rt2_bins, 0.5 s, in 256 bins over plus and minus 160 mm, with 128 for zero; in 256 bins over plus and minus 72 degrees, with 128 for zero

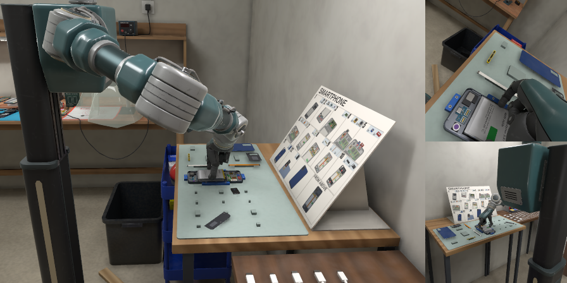R 388 -41 869, -13 0 -99, 0 100 0, 35, tips 15 13 113, 15 81 114, 7 45 62, -11 43 57, -22 42 51. Base. Camera 308 -979 1306, 9 94 -33, 100 -8 2

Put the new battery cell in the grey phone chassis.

0 128 128 124 128 130 128 202 128 128 128 128 128 128 128 128 128 128 128 128 128 128 128 128 128 128
